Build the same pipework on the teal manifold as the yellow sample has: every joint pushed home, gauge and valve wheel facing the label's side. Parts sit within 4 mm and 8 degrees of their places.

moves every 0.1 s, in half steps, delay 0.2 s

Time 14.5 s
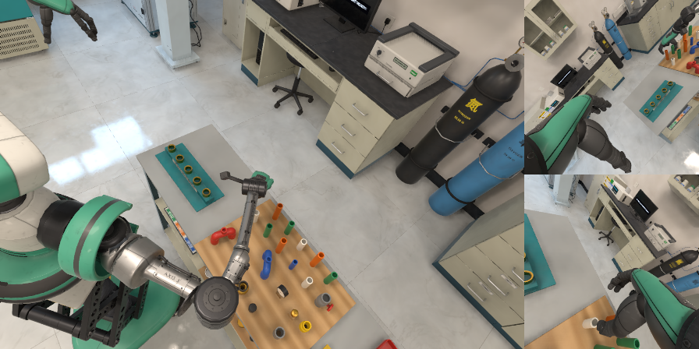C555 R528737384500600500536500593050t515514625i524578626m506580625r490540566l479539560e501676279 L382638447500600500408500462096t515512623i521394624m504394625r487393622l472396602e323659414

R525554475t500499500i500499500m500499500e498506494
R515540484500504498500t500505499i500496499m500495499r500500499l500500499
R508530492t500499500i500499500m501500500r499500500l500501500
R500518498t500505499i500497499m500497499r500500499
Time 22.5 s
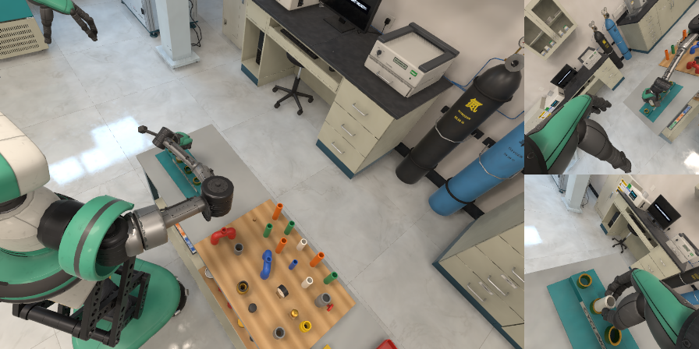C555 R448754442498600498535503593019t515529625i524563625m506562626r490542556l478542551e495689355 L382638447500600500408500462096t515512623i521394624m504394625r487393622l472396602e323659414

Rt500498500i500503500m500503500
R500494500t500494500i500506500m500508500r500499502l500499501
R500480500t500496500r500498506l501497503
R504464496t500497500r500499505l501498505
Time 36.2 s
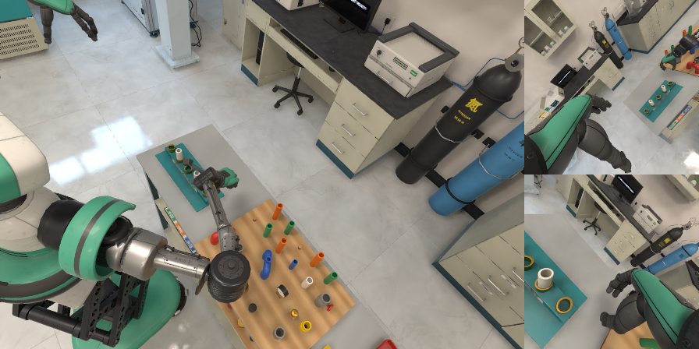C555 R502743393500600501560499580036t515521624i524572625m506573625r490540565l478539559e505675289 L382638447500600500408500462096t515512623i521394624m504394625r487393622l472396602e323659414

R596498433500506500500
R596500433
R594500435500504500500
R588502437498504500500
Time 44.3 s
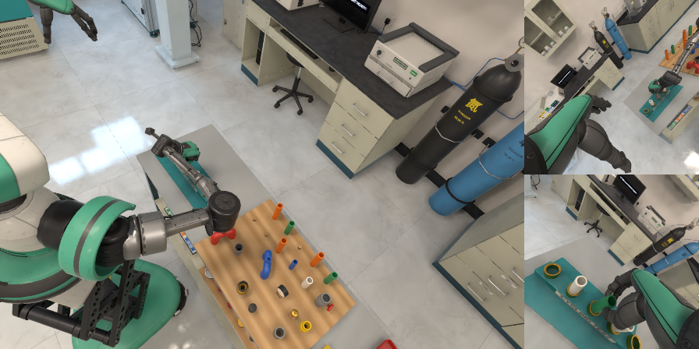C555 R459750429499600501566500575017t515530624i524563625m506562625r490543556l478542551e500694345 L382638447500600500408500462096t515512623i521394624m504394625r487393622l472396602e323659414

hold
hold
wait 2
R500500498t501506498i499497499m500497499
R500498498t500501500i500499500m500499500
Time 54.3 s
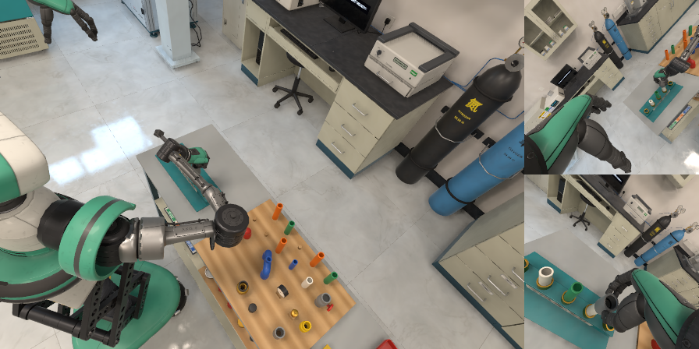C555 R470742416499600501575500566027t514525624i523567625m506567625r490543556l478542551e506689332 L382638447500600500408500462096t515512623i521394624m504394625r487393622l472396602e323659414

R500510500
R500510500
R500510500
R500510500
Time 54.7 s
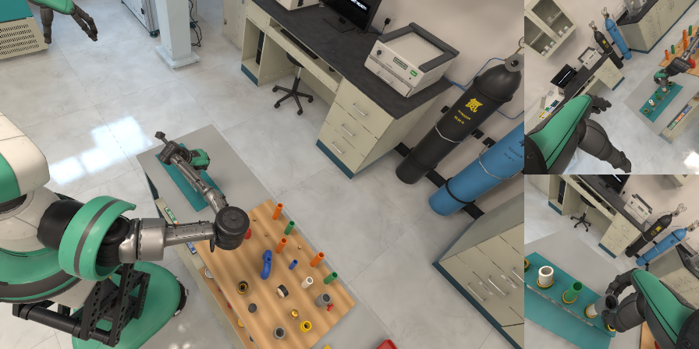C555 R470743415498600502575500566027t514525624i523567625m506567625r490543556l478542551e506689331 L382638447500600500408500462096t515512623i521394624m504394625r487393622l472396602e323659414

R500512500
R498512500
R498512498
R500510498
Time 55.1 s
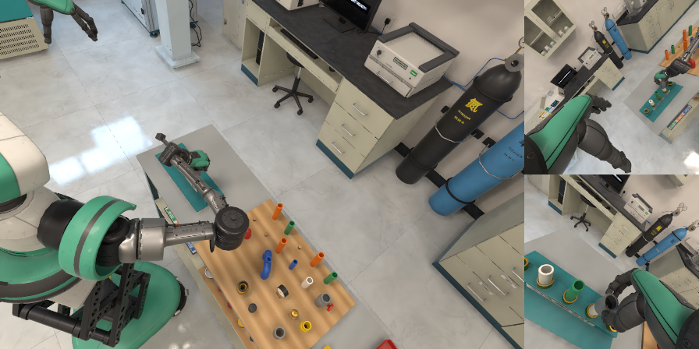C555 R470746416498600502575500566027t514525624i523567625m506567625r490543556l478542551e506690331 L382638447500600500408500462096t515512623i521394624m504394625r487393622l472396602e323659414

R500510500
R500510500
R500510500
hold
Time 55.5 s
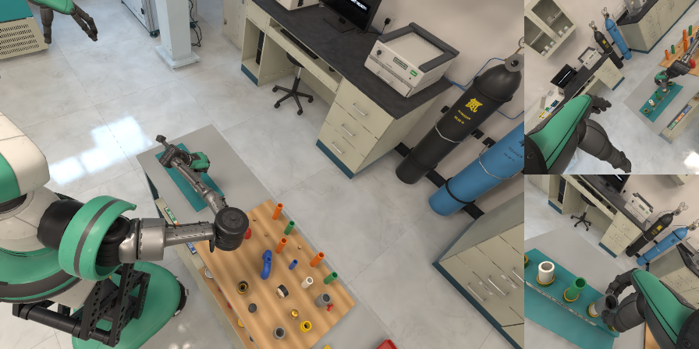C555 R470748415498600502575500566027t514525624i523567625m506567625r490543556l478542551e506691331 L382638447500600500408500462096t515512623i521394624m504394625r487393622l472396602e323659414

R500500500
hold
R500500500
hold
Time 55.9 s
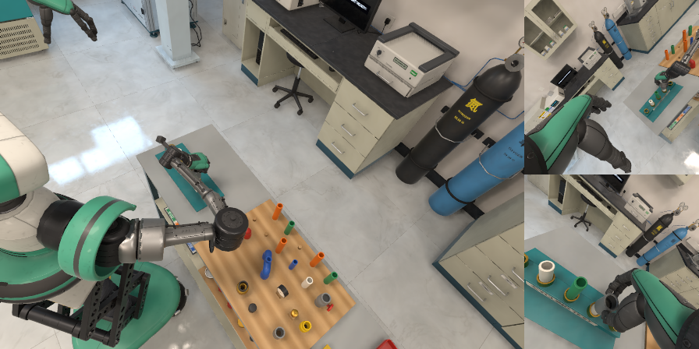C555 R470748415498600503575500566027t514525624i523567625m506567625r490543556l478542551e506691331 L382638447500600500408500462096t515512623i521394624m504394625r487393622l472396602e323659414

hold
hold
Rt501511497i500494498m500496499
Rt501505499i500497499m500498500
R500498500t500499500i499500500m500500499
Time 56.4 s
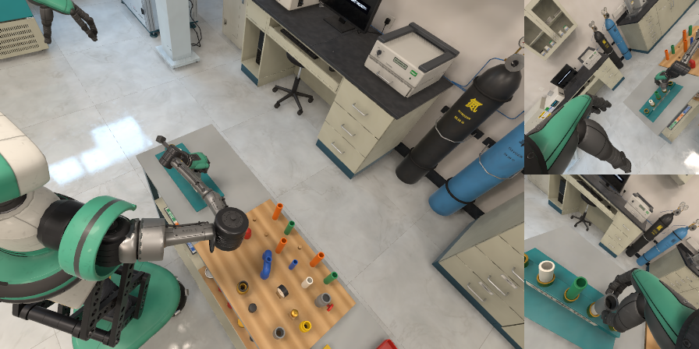C555 R470748415498600502575500566027t514525624i524567625m506567625r490543556l478542551e506691331 L382638447500600500408500462096t515512623i521394624m504394625r487393622l472396602e323659414

Ri499501500m500501500
Rt500499500i500502500m500502500
Rt500498500i500503500m500502500
R500496500t500497500i500504500m500503500
R500482498t500495500i500506500m500506500r500498503l500499503
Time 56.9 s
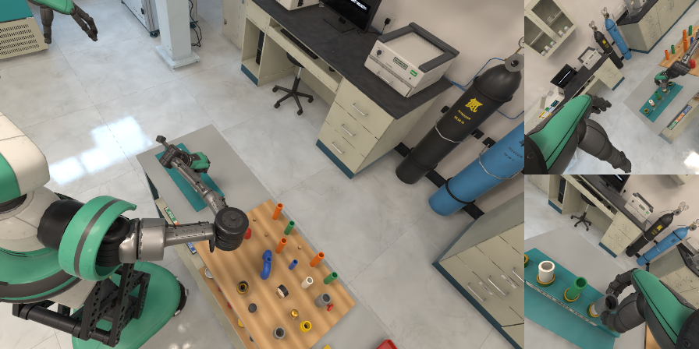C555 R470748416498600502575500566032t514523624i523570625m506569625r490543556l478542551e506691331 L382638447500600500408500462096t515512623i521394624m504394625r487393622l472396602e323659414

R502466496m500506500r500498506
R512450488t501497500r500499505l501498506
R525444477t501502500i501500500m500501500r500499507l501498506
R551454454500498500500t501507499i500497500m500497500l501499504
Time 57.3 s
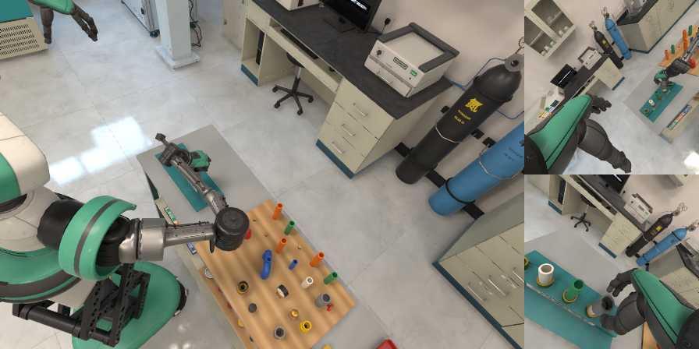C555 R471742415498600503575500566042t514518624i524575625m506575625r490541561l478540555e507689329 L382638447500600500408500462096t515512623i521394624m504394625r487393622l472396602e323659414

R574470438t500503500i500498500m500499500l500500502
R592484429498496500500t500503500
R598490431498496500500t500498500m500499500
R600498437498496498500
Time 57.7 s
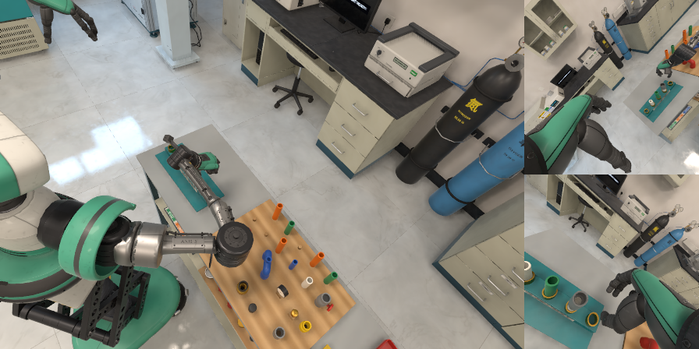C555 R487735402498600502574500568036t515522624i524573625m506574625r490540566l478539559e509682311 L382638447500600500408500462096t515512623i521394624m504394625r487393622l472396602e323659414

R602500443498496498500
R607504451498496498500
R609504455500496500500e476476433
R611506461500496500500e480486451
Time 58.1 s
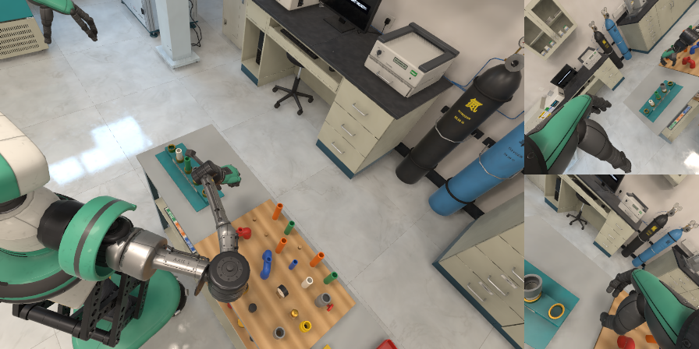C555 R505735392499600501572500570037t515521624i524573625m506573625r490540566l478539559e506674291 L382638447500600500408500462096t515512623i521394624m504394625r487393622l472396602e323659414

R613506466500496498500
R615506476500496498500
R615510480498496498500
R612508489
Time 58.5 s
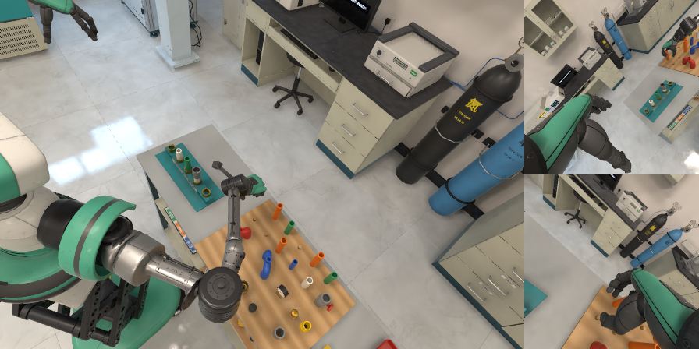C555 R531737385499600500569500572037t515521624i524573625m506572625r490540566l478539559e503672283 L382638447500600500408500462096t515512623i521394624m504394625r487393622l472396602e323659414

R604506493500498498500
R588506497500498498500
R570508500500498498500
R542514501
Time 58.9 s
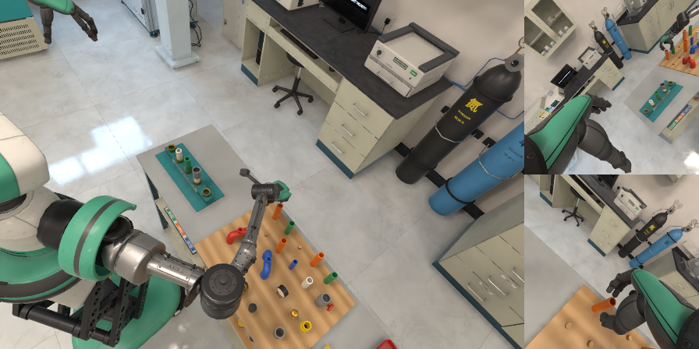C555 R549738383499600500568501573037t515521624i524573625m506573625r490540566l478539559e504673287 L382638447500600500408500462096t515512623i521394624m504394625r487393622l472396602e323659414

R520520499
R504514500
R500506500500500500500
hold
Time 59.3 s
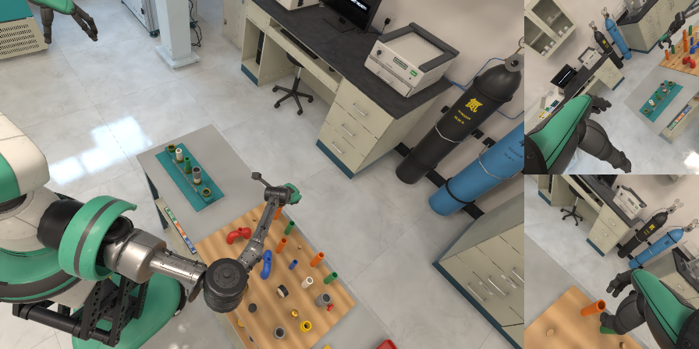C555 R555742383500600500568500574037t515521624i524573625m506572625r490540566l478539559e505674289 L382638447500600500408500462096t515512623i521394624m504394625r487393622l472396602e323659414

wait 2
R500508500
R498520500t500502500i500498500m500498500
R498532500t500504500i500495500m500496500
R498536500
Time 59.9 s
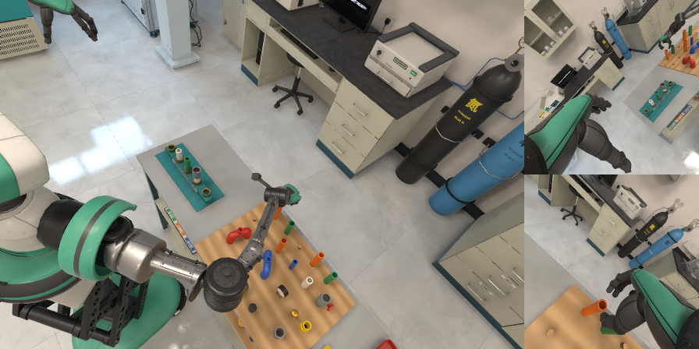C555 R555744383500600500568501574035t515521624i524572625m506571625r490540566l478539559e505674290 L382638447500600500408500462096t515512623i521394624m504394625r487393622l472396602e323659414

R500532502t500503500i500495500m500496500
R500524500t500503500i500495500m500496500
R500514500i500495500m500496500
R500506500t500503500i500495500m500496500
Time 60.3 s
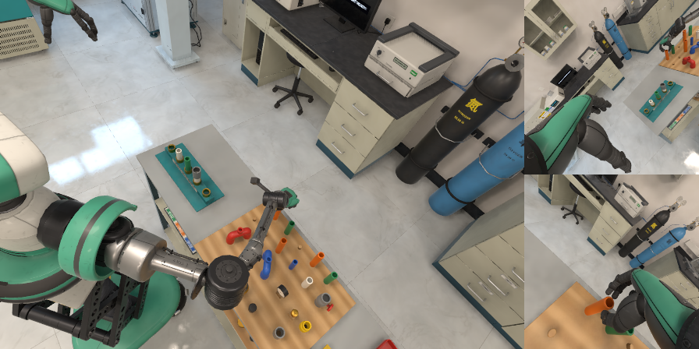C555 R555750384500600500568501574027t515525624i524566625m506567625r490540566l478539559e506675291 L382638447500600500408500462096t515512623i521394624m504394625r487393622l472396602e323659414

R500502500t500503500i500495500m500496500
Rt500503500i500495500m500496500
Rt500499500i500499500m500496500
Rt500503499i499499499m500500499
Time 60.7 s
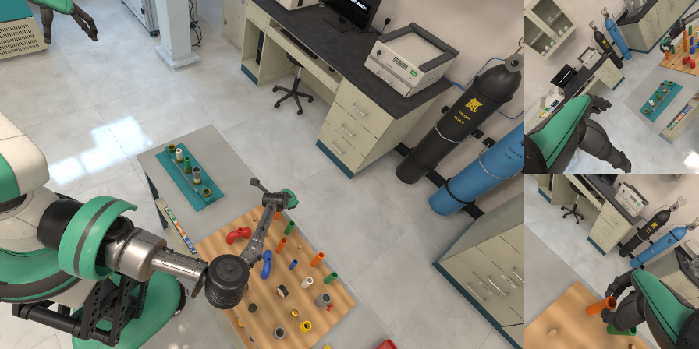C555 R555751383500600500568500574020t515527624i524561626m506562625r490540566l478539559e506676292 L382638447500600500408500462096t515512623i521394624m504394625r487393622l472396602e323659414

Rt500508498i499497499m500499499r500501498l501500499
R500492500t501513497i499495498m500497498r500500497l501501497
R500476500
R498452506i499493498m500495498r500500497l501500497
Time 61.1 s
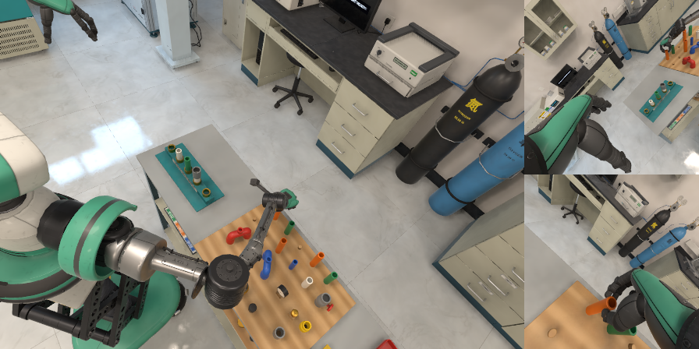C555 R555750383500600500568500574018t515529624i524561625m506562625r490540563l479540557e506675291 L383638447500600500408500462096t515512623i521394624m504394625r487393622l472396602e323659414

R494434510r500500497l500500498
R483424529l500500498
R472424553500498500500i499494498r500501497l500500498
R460438577500496500500
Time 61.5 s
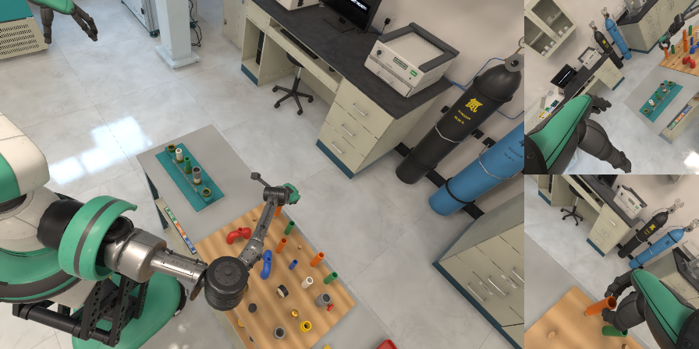C555 R554739386500600500568500574017t515529624i524561625m507562625r490540561l479540555e506674290 L382638447500600500408500462096t515512623i521394624m504394625r487393622l472396602e323659414

R451460592500496500500r500501497l500501498
R441480598500496500500
R435492600500496500500
R431496596500496500500r500501499l500501499
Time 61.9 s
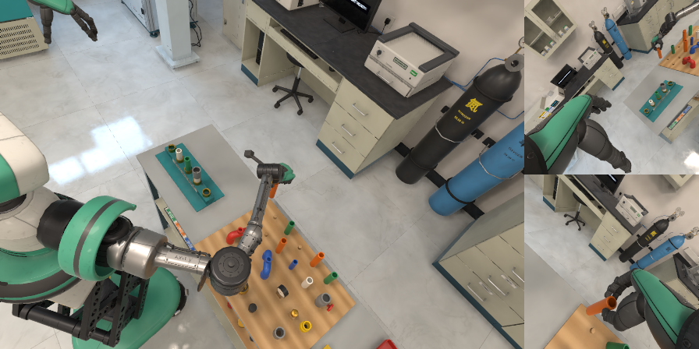C555 R544730403500600500566500575017t515529624i524561625m507562625r490541558l478541552e508678302 L382638447500600500408500462096t515512623i521394624m504394625r487393622l472396602e323659414

R427498592500496500500e502516578
R423500586500494500500
R419500585502494498500r500501499l500500499
R412502579502494498500
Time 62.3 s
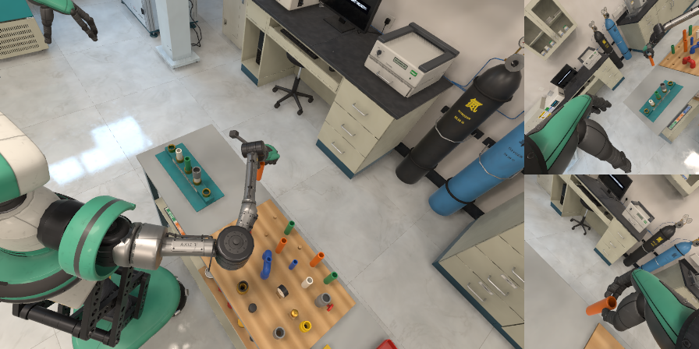C555 R530730422500600500563501577017t515529624i524561625m507562625r490542557l478542552e509682318 L382638447500600500408500462096t515512623i521394624m504394625r487393622l472396602e323659414

R408504575500494500500
R404504569500494500500
R400504565500494500500
R396504557502494500500e478504565
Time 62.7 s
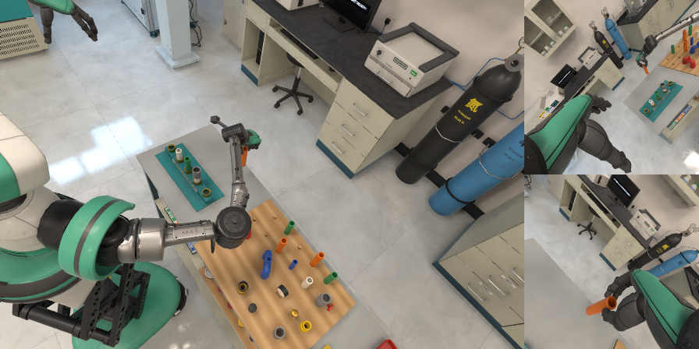C555 R511731438500600500560500580017t515529624i524561625m507562625r490542556l478542551e506685333 L382638447500600500408500462096t515512623i521394624m504394625r487393622l472396602e323659414

R394504551502494500500
R391502545500494500500
R389504539500494500500
R389504533500496500500
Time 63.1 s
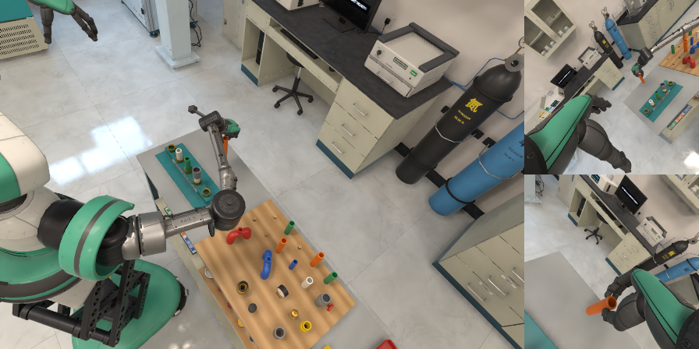C555 R490731449500600500556500583017t515529624i524561625m507562625r490542556l478542551e501687346 L382638447500600500408500462096t515512623i521394624m504394625r487393622l472396602e323659414

R387506528500496500500
R385506522500494500500e462502553
R382506516
R384504510500496500500
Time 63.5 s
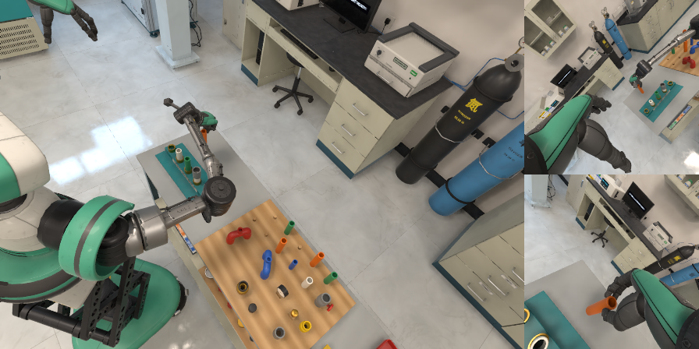C555 R467733455500600500554500584017t515529624i524561625m507562625r490542556l478542551e494689357 L382638447500600500408500462096t515512623i521394624m504394625r487393622l472396602e323659414

R390506505500496500500
R404504503500496500500
R420504500e465500533
R442508498
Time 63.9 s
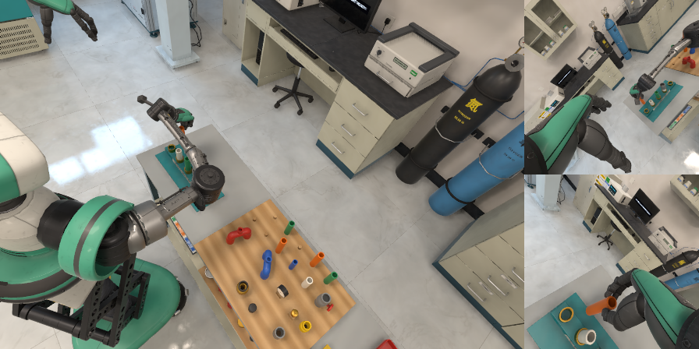C555 R445734456501600500551499586017t515529624i524561625m507562625r490542556l478542551e485690367 L382638447500600500408500462096t515512623i521394624m504394625r487393622l472396602e323659414

R466514499500498502500
R486514498
hold
R500502500
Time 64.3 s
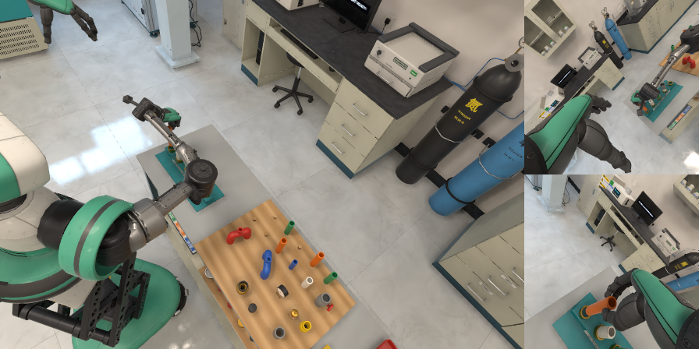C555 R437736456500600500551500586017t515529624i524561625m507562624r490542556l478542551e481691370 L382638447500600500408500462096t515512623i521394624m504394625r487393622l472396602e323659414

hold
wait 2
R500502500
R500506500
R500510500
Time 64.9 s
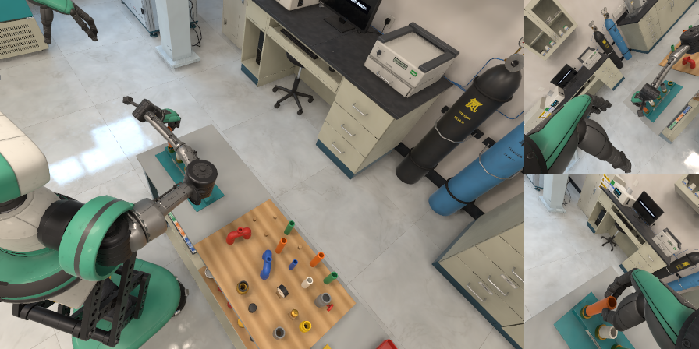C555 R436737456500600500550500586017t515529624i524561625m507562624r490542556l478542551e481691370 L382638447500600500408500462096t515512623i521394624m504394625r487393622l472396602e323659414

R500510500498500500500
R500510500
R500510500
R500512500
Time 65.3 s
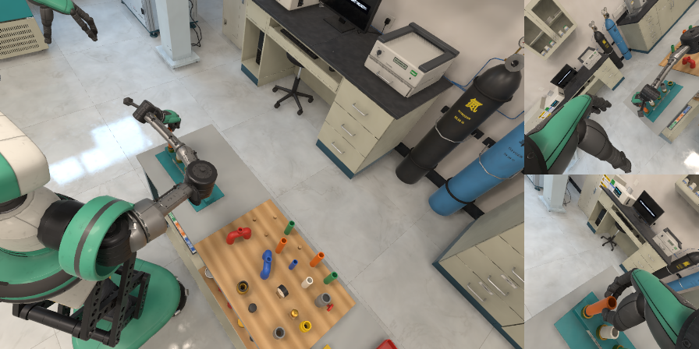C555 R436739456500600499550501586017t515529624i524561625m507562624r490542556l478542551e481692370 L382638447500600500408500462096t515512623i521394624m504394625r487393622l472396602e323659414

R500512498
R500510498
R500510500
R500510500
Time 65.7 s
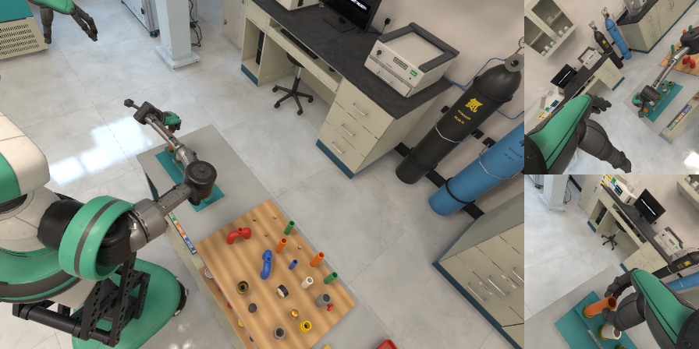C555 R436741456500600499551501586017t515529624i524561625m507562624r490542556l478542551e481693370 L382638447500600500408500462096t515512623i521394624m504394625r487393622l472396602e323659414

R500512500
R500510500
R500510500
R500510500
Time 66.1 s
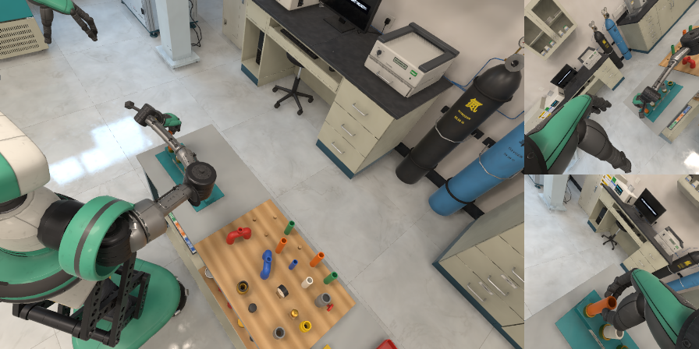C555 R437743456500600499550501586017t515529624i524561625m507562625r490542556l478542551e480694369 L382638447500600500408500462096t515512623i521394624m504394625r487393622l472396602e323659414

R500510500
R500508500
hold
R500500500t502511497m499496499r500501500
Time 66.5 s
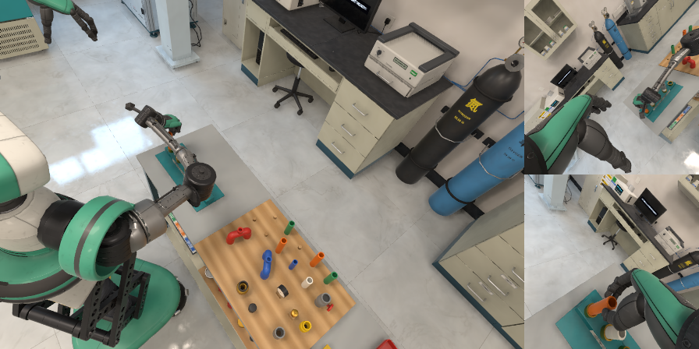C555 R436745456500600500550501586017t515529624i524560625m506562624r490542556l478542551e480695369 L382638447500600500408500462096t515512623i521394624m504394625r487393622l472396602e323659414

hold
hold
hold
hold
